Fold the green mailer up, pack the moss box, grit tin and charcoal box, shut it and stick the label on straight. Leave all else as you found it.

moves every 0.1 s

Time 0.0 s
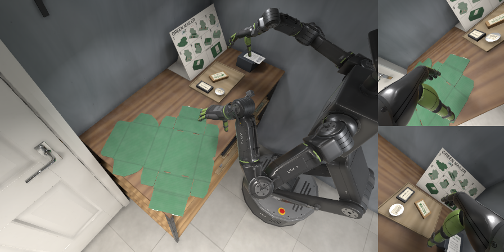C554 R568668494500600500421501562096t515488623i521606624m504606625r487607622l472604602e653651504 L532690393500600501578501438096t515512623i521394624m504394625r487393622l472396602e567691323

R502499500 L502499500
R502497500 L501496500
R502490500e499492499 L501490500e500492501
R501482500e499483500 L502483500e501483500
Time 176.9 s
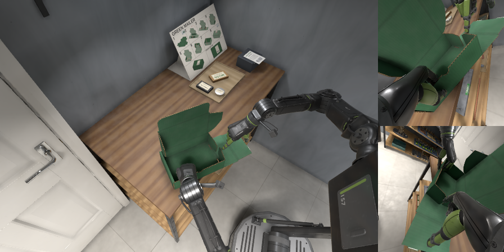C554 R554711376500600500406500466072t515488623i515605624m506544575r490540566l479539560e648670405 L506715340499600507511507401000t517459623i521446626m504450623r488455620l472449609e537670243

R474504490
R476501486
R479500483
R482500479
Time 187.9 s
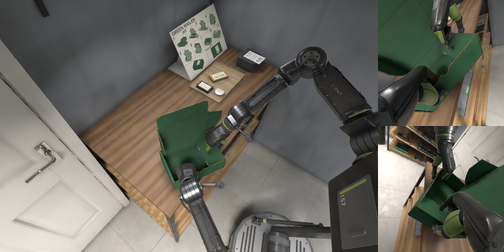C554 R531712370501600501409502458023t515521624i515573625m506543571r490541563l479539557e606618404 L506715340499600507511507401000t517459623i521446626m504450623r488454620l472449609e537670243

R500504500506500485500i500496500e484506493
R500502500506500487500t500507499i500495500e488506495
R500502500505500488500t500507499i501493499m500500499
R501502500505500489500t500508499i501492499l500501499e489507495
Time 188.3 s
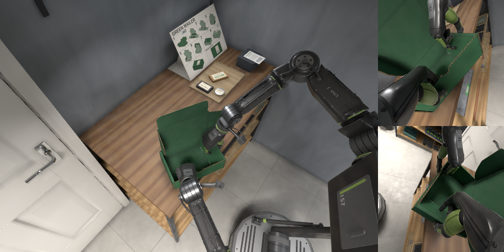C554 R532713370522597510412524459017t515525624i515571625m506543571r490541563l479539557e600620401 L506715340499600507511507401000t517459623i521446626m504450623r488454620l472449609e537670243

R502502501504500492500t500509499i501491499r500500499
R504501502502500496500t501510498i501490498e498505500
R504501502501500497500t501510498i501488497m500500499e501507502
R505501502501500497500t501510498i501487497r500500499e501507502
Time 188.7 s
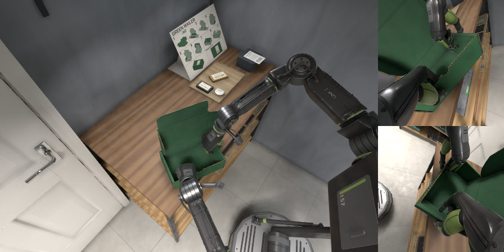C554 R533713371530594514414533460009t515531623i516566624m506543570r490541562l479540556e599623401 L506715340499600507511507401000t517459623i521446626m504450623r488454620l472449609e537670243

R503501502t501509498i501487497l500500499
Rt501510497i502485496
Rt502511497i503483495m500501499
Rt502512497i503483495
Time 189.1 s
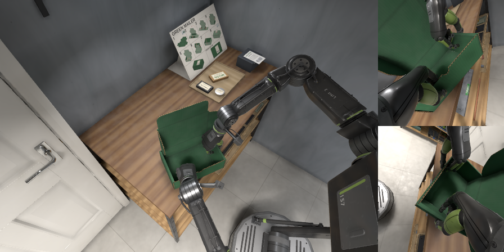C554 R533713371531594514415534460007t515533623i516566624m506544568r490541561l478540555e599624401 L506715340499600507511507401000t517459623i522446626m504450623r488454620l472449609e537670243

Rt502513496i503482494r500501499
R503502501500500500500t501514496i502481494l500500499
R503501502498500505500t501515495i502480493m500500499e512506508
R504500502495500512500t502517494i503478493e526513516
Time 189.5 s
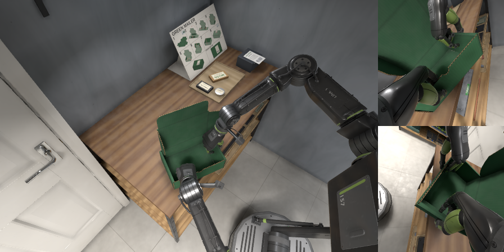C554 R534713371526596512413528460006t515533623i515564624m506544567r490542560l478540555e601624403 L506715340499600507511507401000t517459623i522446626m504450623r488454620l472449609e537670243

R504499503493500515500t503518493i504477492r500500499
R504498503492500516500t503519493i504477492
R504498502492500516500t502519493i503475490
R503498501493500516500
